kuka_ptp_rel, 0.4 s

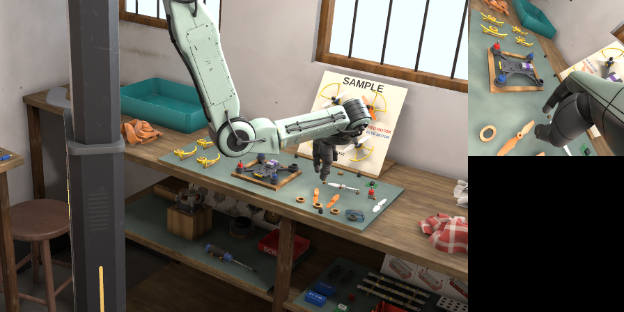R joints -2 14 87 40 -95 -78, 545 155 82, -1 5 -100, 6 100 5, 13, tips 20 33 148, 20 79 150, 8 52 88, -14 48 79. Torso joints 766. Base. Camera -202 -1378 838, 27 88 -40, 96 -27 6

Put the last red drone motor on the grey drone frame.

PTP_REL {A1 4.69, A2 9.83, A3 -14.91, A4 -0.25, A5 7.03, A6 0.58}
GRIP(13.1)
SET_middle({middle_x 0.1, middle_y -0.6, middle_z 1.9})
